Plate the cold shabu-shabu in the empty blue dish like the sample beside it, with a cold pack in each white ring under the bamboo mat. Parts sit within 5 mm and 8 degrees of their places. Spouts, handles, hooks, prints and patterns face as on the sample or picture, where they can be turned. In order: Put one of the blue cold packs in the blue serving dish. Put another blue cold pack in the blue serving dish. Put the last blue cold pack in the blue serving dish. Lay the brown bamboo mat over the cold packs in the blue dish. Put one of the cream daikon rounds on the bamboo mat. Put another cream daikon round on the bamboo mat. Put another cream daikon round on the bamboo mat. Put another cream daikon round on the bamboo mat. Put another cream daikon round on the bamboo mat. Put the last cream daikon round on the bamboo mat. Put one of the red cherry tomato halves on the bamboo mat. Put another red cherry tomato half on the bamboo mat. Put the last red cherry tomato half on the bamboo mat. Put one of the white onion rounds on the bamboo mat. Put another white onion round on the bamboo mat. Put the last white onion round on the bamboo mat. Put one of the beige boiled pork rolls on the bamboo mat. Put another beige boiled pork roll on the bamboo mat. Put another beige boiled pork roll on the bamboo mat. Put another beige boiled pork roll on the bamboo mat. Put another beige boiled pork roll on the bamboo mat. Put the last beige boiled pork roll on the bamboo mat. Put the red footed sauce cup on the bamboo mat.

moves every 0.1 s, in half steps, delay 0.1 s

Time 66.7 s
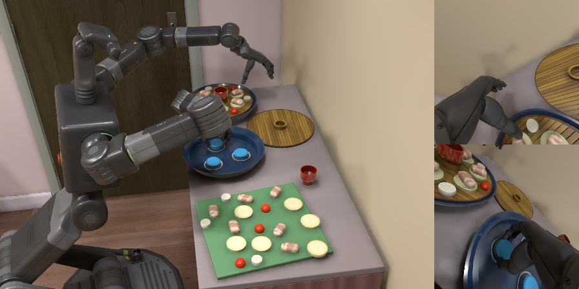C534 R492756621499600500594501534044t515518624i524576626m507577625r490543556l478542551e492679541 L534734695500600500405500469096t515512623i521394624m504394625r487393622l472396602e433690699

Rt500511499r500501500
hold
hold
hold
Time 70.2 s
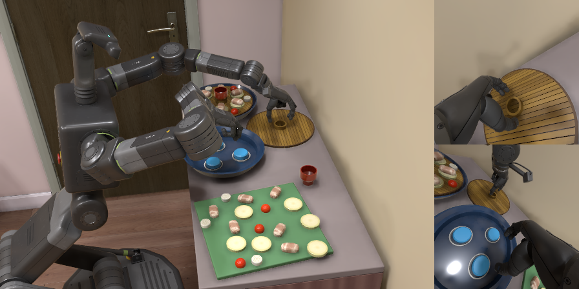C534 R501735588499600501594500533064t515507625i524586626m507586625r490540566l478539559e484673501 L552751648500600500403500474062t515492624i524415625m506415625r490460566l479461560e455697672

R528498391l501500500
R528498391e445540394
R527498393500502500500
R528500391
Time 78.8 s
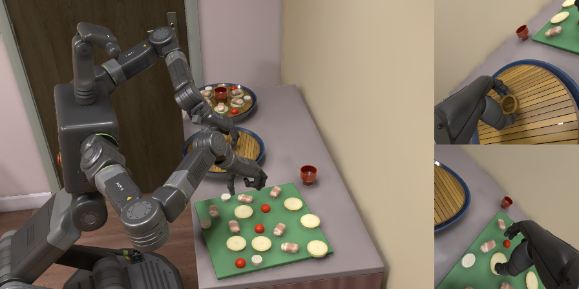C534 R515741538500600500595500531064t515506625i523588626m506583625r490540566l479539559e455698460 L499750606500600500400500491040t515481624i524426625m506426625r490457556l478458551e449684678

Rt500484499i494513500m499461461
Rt500485498i494512498m501473459
hold
hold
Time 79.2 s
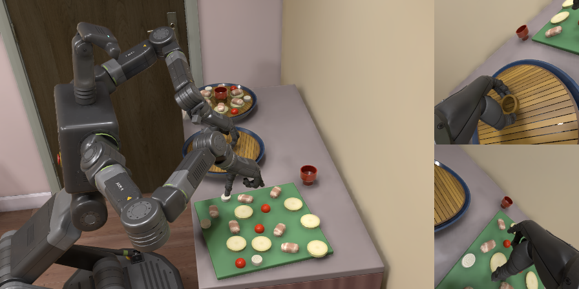C534 R515741538500600500595500531069t515489623i516603625m506544581r490540566l479539559e455698460 L499750606500600500400500491040t515481624i524426625m506426625r490457556l478458551e449684678

Rm500500494
hold
hold
hold
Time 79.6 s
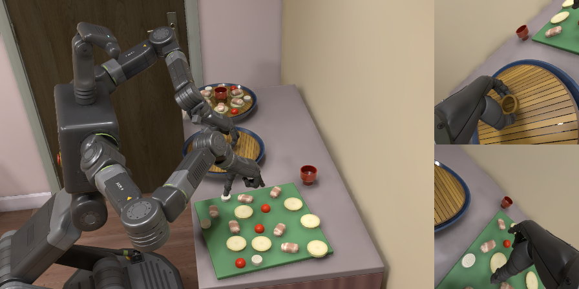C534 R515741538500600500595500531071t515487623i516603625m506544575r490541566l479539559e455698460 L499750607500600500400500491040t515481624i524426625m506426625r490457556l478458551e449684678

hold
Lt502480495
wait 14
R495500488500498500500t500506502i499498501 Lt502482497i499509499m500509498
R493506474500496500500t500512502i499493501 L497498501t501493499i499504500m500504499
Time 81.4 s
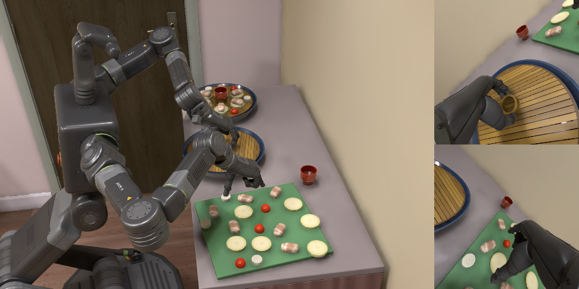C534 R515741538500600500595500531071t515487623i516603625m506544575r490541566l479539559e455698460 L499750607500600500400500491040t515481624i524426625m506426625r490457556l478458551e449684678

R490522466500496500500t500516501i500488501 Lt500501500i500499500m500499500
R492538467500496500500i500488500 Lt500501500
R495540479t500508499i500491499 Lt500501500i500498500m500498500
R495528493t500503500i500496500m500500499 L499496502t500502500i500498500m500498500
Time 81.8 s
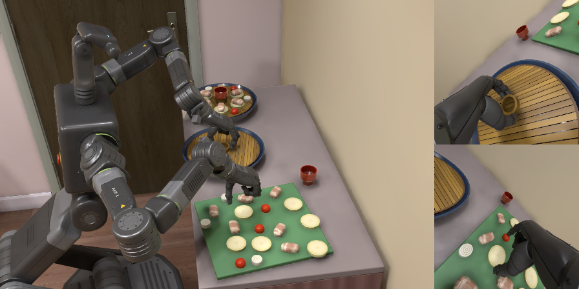C534 R514747531499600500594500534047t515504624i515589626m506544575r490540566l479539559e448705456 L499750606500600500400500491044t515483624i524425625m506424626r490457556l478458551e449684678

R496512500t500503500i500499500 L498482504t500504500i500496500m500495500r500500501
Ri500499500 L497464505t500509500i500491500m500491500r500501502l500501501
Rt500501500 L492440512t500507500r500502506l501502505
Rm500500501 L485420521r500501504l500502504e469454518
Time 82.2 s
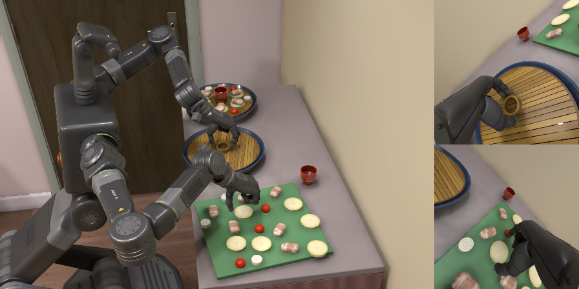C534 R514750530499600500594501534043t515507624i515586625m506544574r490540566l479539559e447706456 L499745607500600500400500491057t515489624i524418626m506417626r490458557l478459551e447681679

L475418541t500501500r500501506l501502506
L465426561500502500500r500501505
L459448578l501500504
L454468589l500500502
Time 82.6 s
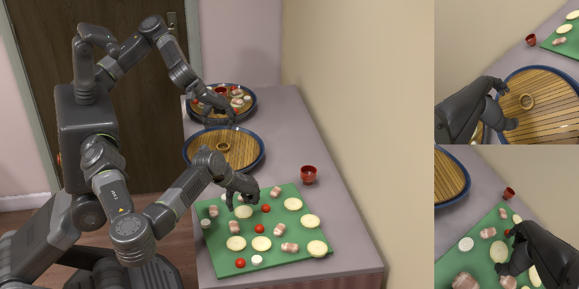C534 R514750530499600500594500534042t515507624i515586625m506544575r490540566l479539559e447706456 L494730617500600500400500492062t515492624i524415626m506414626r490460564l479461558e435675690

R499498502 L449484593r500500501e420510574
L447494592e412514572
L449498593500502500500
L448500595
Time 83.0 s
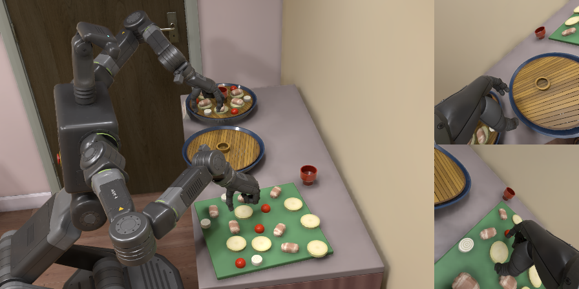C534 R514750530499600500594500534042t515507624i515586625m506544575r490540566l479539559e447706456 L483727636500600500400500492062t515492624i524415626m506414626r490460566l478461560e417679705

L448498595
L449498593
L449498593501502503500
L449500593e395542526
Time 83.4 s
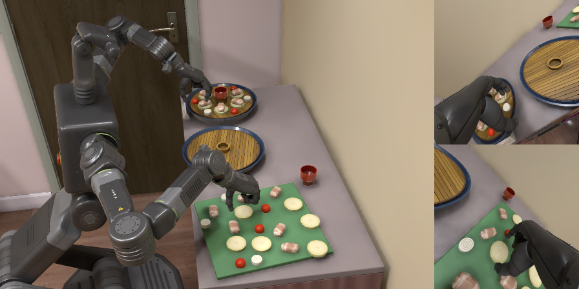C534 R514750530499600500594500534042t515507624i515586625m506544575r490540566l479539559e447706456 L473727655501600500400500493062t515492624i524415626m506414626r490460566l478461560e395688716

L449504593e392546520
L451508589500502500500e396550511
L459514578
L468520560
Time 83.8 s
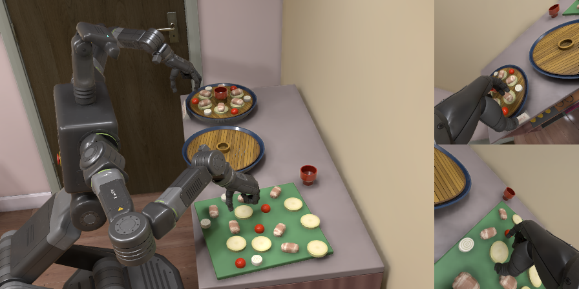C534 R513750530500600500594500534042t515507624i515586625m506544575r490540566l479539559e447706456 L462728674500600499400500494062t515492624i524415626m506414626r490460566l478461560e373698719

L480522539
L490522520
L497512505
hold
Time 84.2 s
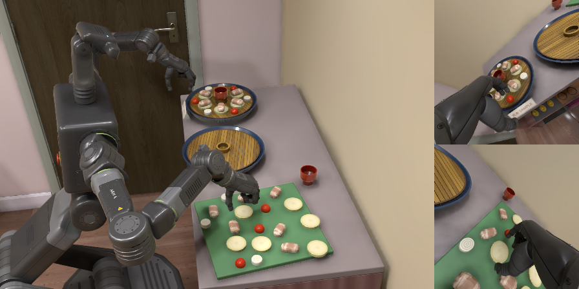C534 R513750530500600500594500534042t515507624i515586625m506544575r490541566l479539559e447706456 L459733682500600500400500495062t515492624i524415626m506414626r490460566l478461560e367702718

hold
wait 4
R501500503 L502500501
hold
L502500501
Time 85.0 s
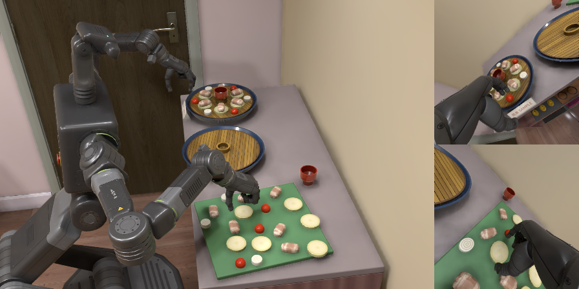C534 R513750531500600500594500534042t515507624i515586625m506544575r490540566l479539559e448705456 L459733682500600500400500495062t515492624i524415626m506414626r490460566l478461560e367702718

hold
hold
hold
R498508499
R499518497
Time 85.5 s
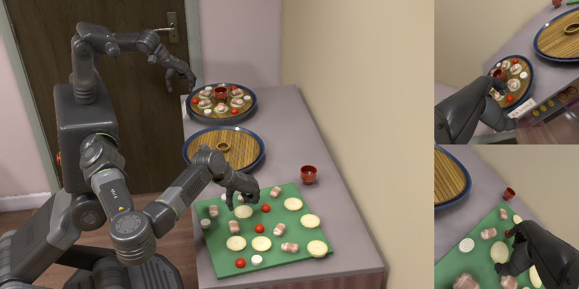C534 R514750531500600500594500534042t515507624i515586625m506544575r490540566l479539559e448705456 L459733682500600500400500495062t515492624i524415626m506414626r490460566l478461560e367702718

R499524497
R499524497501500498500
R500518500
R498510499
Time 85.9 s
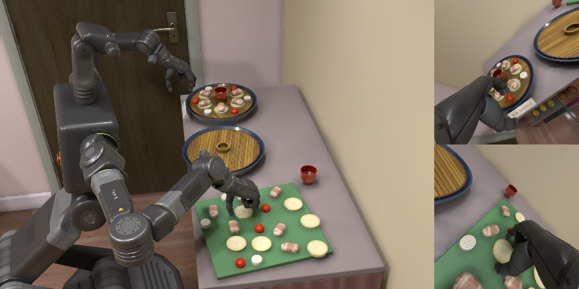C534 R514755530500600501594500534042t515507624i515586625m506544575r490541566l479539559e447707455 L459733682500600500400500495062t515492624i524415626m506414626r490460566l478461560e367702718

hold
R500500500
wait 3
Rt500504500i500494500
hold
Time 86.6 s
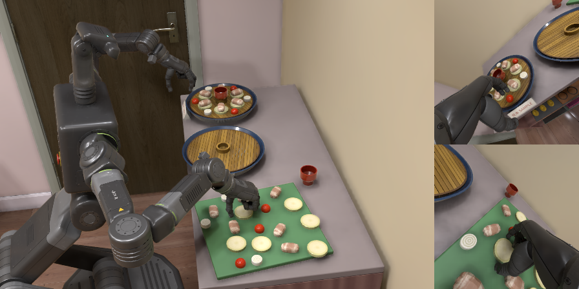C534 R513756530500600501594500534041t515507624i515585625m506544575r490540566l479539559e447707455 L459733682500600500400500495062t515492624i524415626m506414626r490460566l478461560e367702718

Rt500504500i500494500
Rt500504500
Rt500504500
Rt500501500
Rt500502500i500496500m500500498r500500499l500500499
Rm500500497r500500498l500500498
Rm500500497
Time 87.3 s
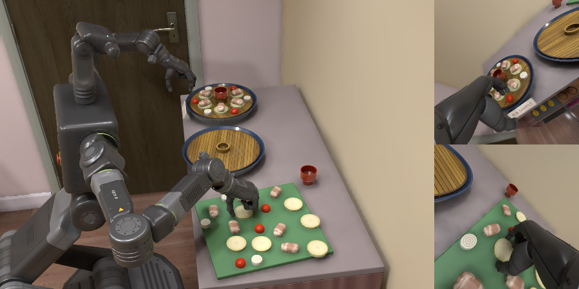C534 R514756530500600501594499534035t515511624i515579625m506544574r490541565l479539559e447707455 L459733682500600500400500495062t515492624i524415626m506414626r490460566l478461560e367702718

Rt500503500i500497500m500500498r500500498
R500492500l500501499
R500478500i500497500m500500499
R500468500
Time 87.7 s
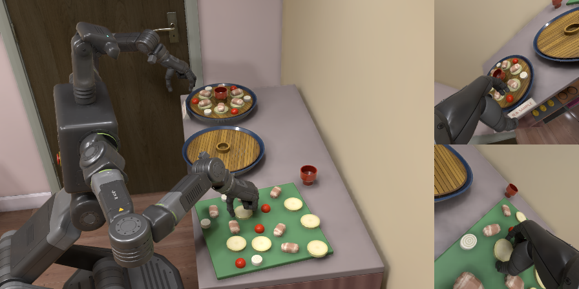C534 R514755530500600501594500534034t515512625i515578625m506544571r490540563l479540557e447706455 L459733682500600500400500495062t515492624i524415626m506414626r490460566l478461560e367702718

R500468500499500502500t500503500i500496500
R500476500
Rt500504500
hold
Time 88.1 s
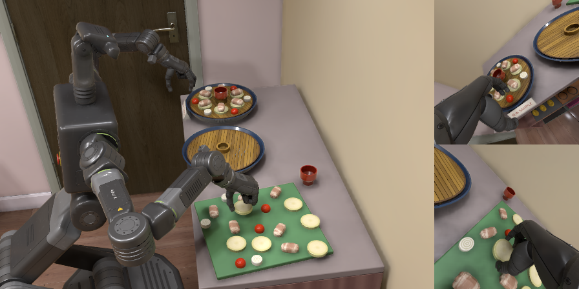C534 R513750530499600500594500534034t515511625i515577626m506544571r490541563l479540557e447706456 L459733682500600500400500495062t515492624i524415626m506414626r490460566l478461560e367702718

Rt500503500
Ri500498500
Rm500500501
Rt500502500r500500501l500499501
hold
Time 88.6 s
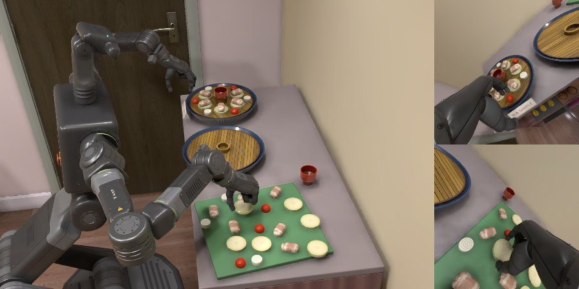C534 R514749530500600500594500534034t515512625i514578626m506544571r490540564l478539557e447706456 L459733682500600500400500495062t515492624i524415626m506414626r490460566l478461560e367702718

Rm500500501
R499496502r500500501
R498486508m500500501l501500501
R498474521
R495474551m500500501
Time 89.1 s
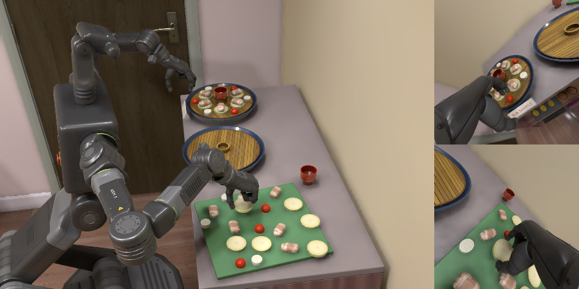C534 R513748531500600500594500534034t515512625i514578626m506544572r490540564l479539558e448705456 L459733682500600500400500495062t515492624i524415626m506414626r490460566l478461560e367702718

R491480581i501498500e564450538
R489488602e581438556
R488494608e584434569
R488498610
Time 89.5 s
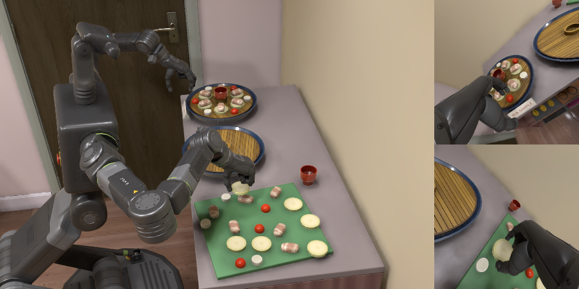C534 R511744552499600500594501534034t515512625i515578626m506544573r490540565l479539558e465692467 L459733682500600500400500495062t515492624i524415626m506414626r490460566l478461560e367702718

R488498608
R488498610
R488500606
R487504603e557470605
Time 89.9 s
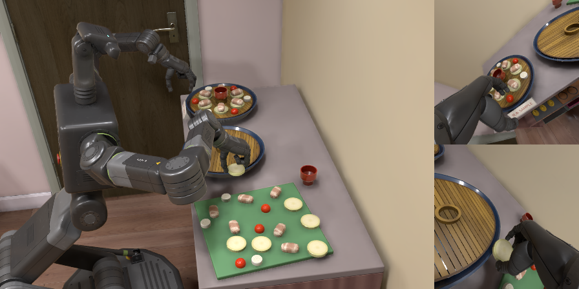C534 R509744575499600500594501534034t515512625i515578626m506544573r490540565l479539558e480683487 L459733682500600500400500495062t515492624i524415626m506414626r490460566l478461560e368702718

R490510591e545474598
R493518564e530490573
R494526535m500500499
R496524513
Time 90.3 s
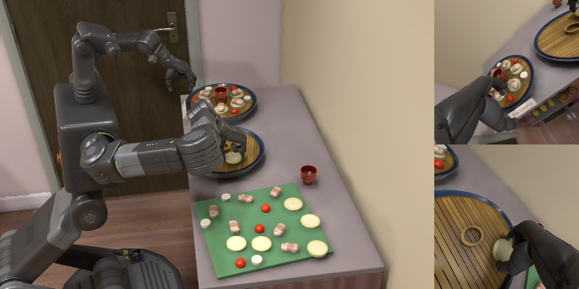C534 R507749590499600500594501534034t515512625i515578626m506544573r490540565l479539558e488681504 L459734682500600500400500495062t515492624i524415626m506414626r490460566l478461560e367702718

R499512502
R499504497
hold
hold
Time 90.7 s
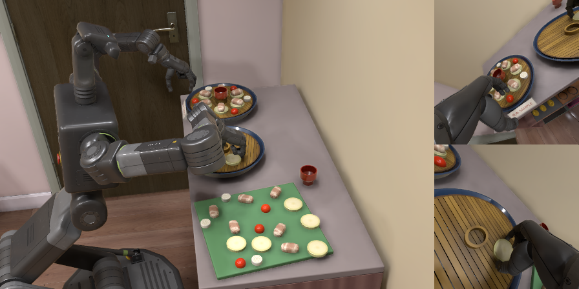C534 R507751590499600500594501534034t515512625i515578626m506544572r490540565l479539558e489682504 L459734682500600500400500495062t515492624i524415626m506414626r490460566l478461560e367702718

hold
L499498497
hold
Rt500503500l500500499
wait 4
R497498496t500502500
hold
Rl500500501
R499498497
Ri500497499
hold
Ri500498500
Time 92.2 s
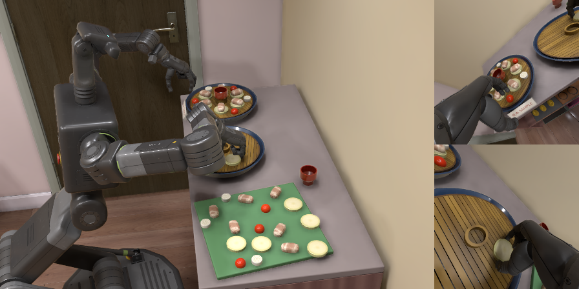C534 R507751590499600500594501534034t515512625i515578625m506544572r490540565l479539558e488682504 L459734682500600500400500495062t515492624i524415626m506414626r490460566l478461560e367702718

Rt500499500i500503500m500500501
Rt500497500i500507500m500500502r500500501l500500501
Rt500496500i500508500
Rr500500501
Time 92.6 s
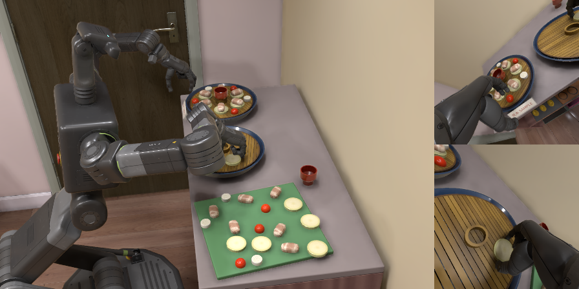C534 R507751590499600500594501534038t515510625i515582625m506544573r490540565l479539559e488682504 L459734682500600500400500495062t515492624i524415626m506414626r490460566l478461560e367702718

hold
R503492495
R508478488500502500500
R521468470500510500500
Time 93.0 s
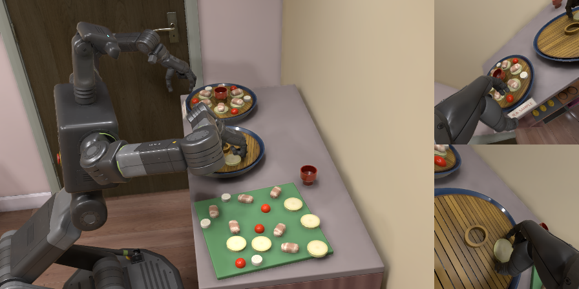C534 R507750590499600500594501534042t515508625i515586626m506544574r490540566l478539559e488681504 L459734682500600500400500495062t515492624i524415626m506414626r490460566l478461560e367702718

R543466445500518500500
R561474423501524498500
R568486413500528500500
R571494412500528500500e477512453
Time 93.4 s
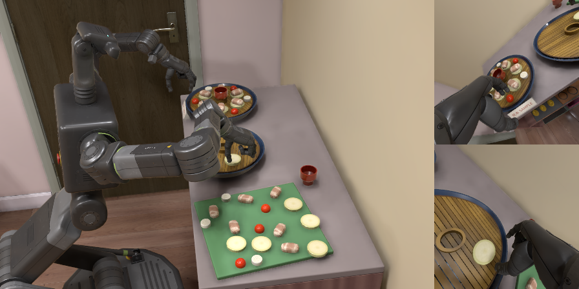C534 R517744578500600500598500521042t515508625i515586626m506544574r490540566l478539559e483682493 L459734682500600500400500495062t515492624i524415626m506414626r490460566l478461560e367702718

R571496412500528500500e477510457
R570498414498528499500e479512461
R568498413498528499500e484514470
R571500412498530499500e487514476
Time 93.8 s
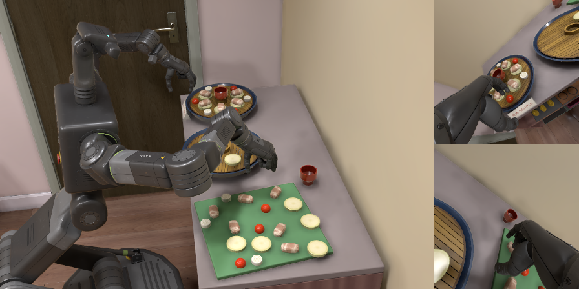C534 R531744562499600500600501503042t515508625i515586626m506544574r490540566l478539559e480684486 L459734682500600500400500495062t515492624i524415626m506414626r490460566l478461560e367702718

R570504414501528498500e489512481
R562512421500526500500
R555516431498522499500
R538522450498516499500
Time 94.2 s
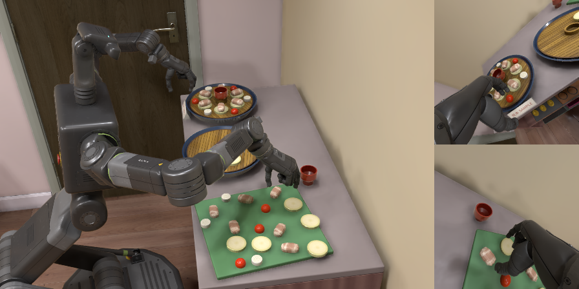C534 R547745542499600500598501480042t515508625i515587626m506544574r490540566l478539559e478688481 L459734682500600500400500495062t515492624i524415626m506414626r490460566l478461560e368702718

R521524472499510497500
R507516490
R501508498
R498500499500500500500
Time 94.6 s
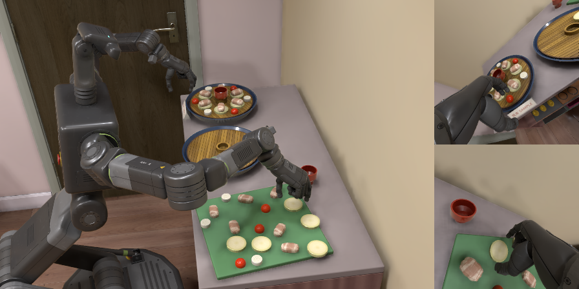C534 R551750537500600500597500474042t515508625i515587626m506544574r490540566l478539559e478690481 L459734682500600500400500495062t515492624i524415626m506414626r490460566l478461560e368702718

hold
hold
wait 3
R499496502
hold
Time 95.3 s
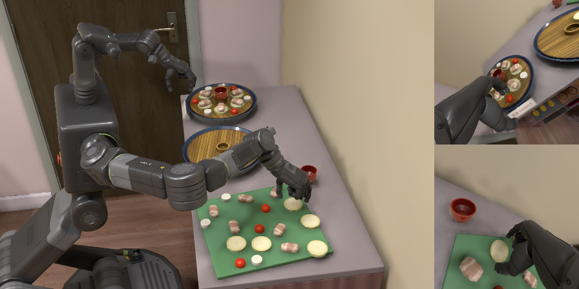C534 R551750537500600500597500474042t515508625i515587626m506544574r490540566l478539559e478689481 L459734682500600500400500495062t515492624i524415626m506414626r490460566l478461560e368702718

hold
hold
R498508499
R498518499
R498524499
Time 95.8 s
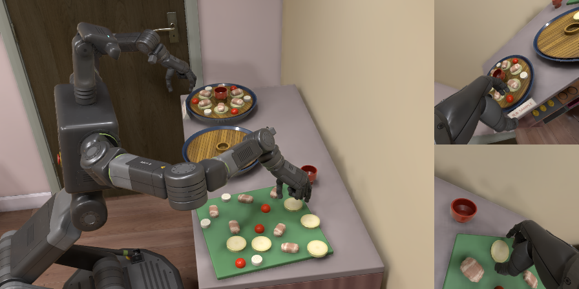C534 R551751537500600500597500474042t515508625i515587626m506544574r490540566l478539559e478690482 L459734682500600500400500495062t515492624i524415626m506414626r490460566l478461560e368702718

R498522499
R498516499
R498508499
hold
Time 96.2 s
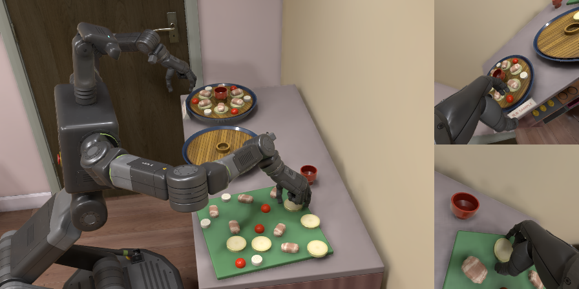C534 R551756537500600500597500474042t515508625i515587626m506544574r490540566l478539559e479691482 L459734682500600500400500495062t515492624i524415626m506414626r490460566l478461560e368702718

hold
hold
R498500499
hold
hold
Rt500504500i500496500
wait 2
Rt500503500i500496500
Ri500496500
Rt500503500i500496500
Rt501500500i500498500
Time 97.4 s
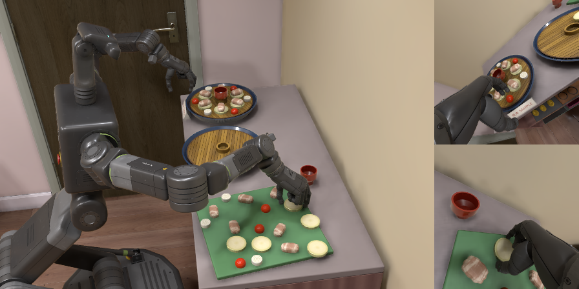C534 R551756537500600500597500474036t515512625i515583625m506544574r490540566l478539559e479692482 L459734682500600500400500495062t515492624i524415626m506414626r490460566l478461560e368702718

Rt501501500i501497500m500500499r500500499l501500499
Rm500500498r500500498l501500498
Rt500502500m500500497r500500497
R498492499i500497500l500501498
R498478499
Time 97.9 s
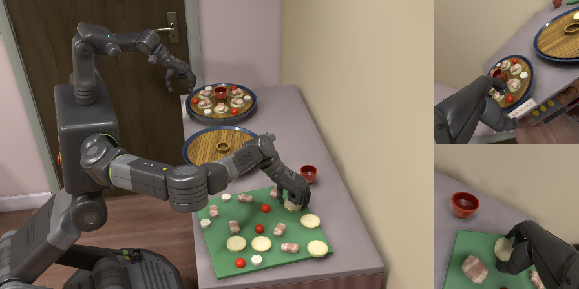C534 R551756537500600500597500474035t515513625i515582625m506544572r490540563l479539558e479691482 L459734682500600500400500495062t515492624i524415626m506414626r490460566l478461560e368702718

R500468500t500502500i500497500m500500499
R498466499
R498474499t500503500i500497500
hold
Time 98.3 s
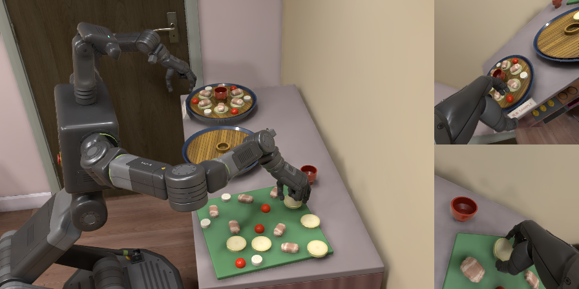C534 R551751537500600500597500474034t515513625i515580626m506544570r490540563l479540557e478690481 L459734682500600500400500495062t515492624i524415626m506414626r490460566l478461560e368702718

hold
hold
hold
hold
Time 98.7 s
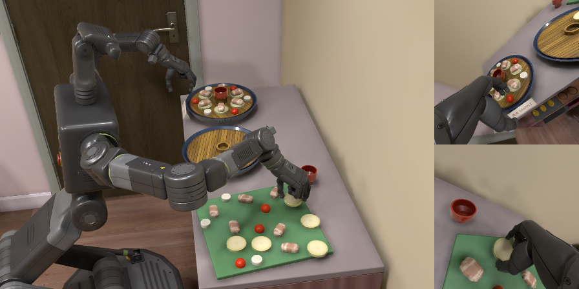C534 R551750537500600500597500474033t515513625i515580626m506544570r490540563l479540557e478690481 L459734682500600500400500495062t515492624i524415626m506414626r490460566l478461560e368702718

hold
R496484503
R492470512500498500500
R479468537500492500500t500503499e504480513
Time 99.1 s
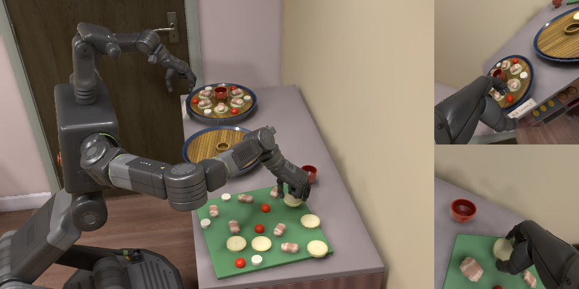C534 R551748537500600500597500474033t515513625i515580626m506544570r490540563l479540557e478689482 L459734682500600500400500495062t515492624i524415626m506414626r490460566l478461560e368702718

R465478565500486500500e510480521
R456488583500482500500i500497500e516480530
R454494591500480500500t500503500e519484534
R454496593500478500500e521484539
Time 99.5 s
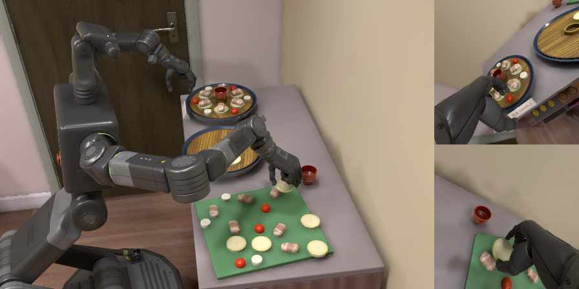C534 R544744551500600500599500485033t515514624i515580626m506544570r490540563l479540557e481685487 L459734682500600500400500495062t515492624i524415626m506414626r490460566l478461560e367702718

R452498592500478500500e522486545
R453496590502480501500e521486546
R452498592502480501500e522484554
R452498592500478500500
